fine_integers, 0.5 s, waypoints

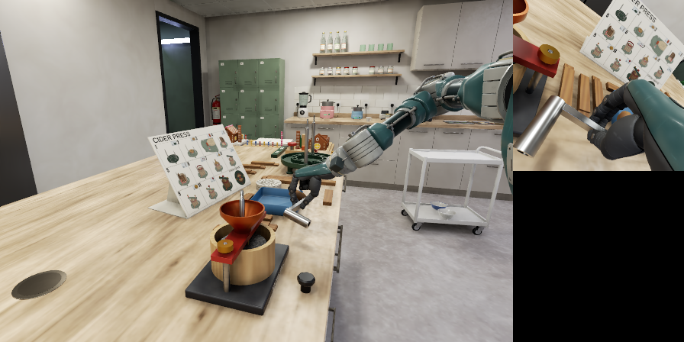R 437 -303 114, 22 -4 -97, 94 -27 23, 3, tips 15 39 123, 22 57 125, 7 57 125, -10 43 56, -22 42 51. Base. Camera 311 424 415, 32 -91 -27, -94 -33 -1
43737,-30303,11371,23612,17896,2300,338,1515,3901,12331,2165,5749,12544,723,5728,12491,-1007,4333,5567,-2199,4221,5064,0,0,0

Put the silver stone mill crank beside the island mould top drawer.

40184,-34709,3371,27423,18146,-1413,0,2102,7881,9831,1945,3385,11399,494,3796,11363,-1040,4274,5572,-2145,4179,5102,14,14,1
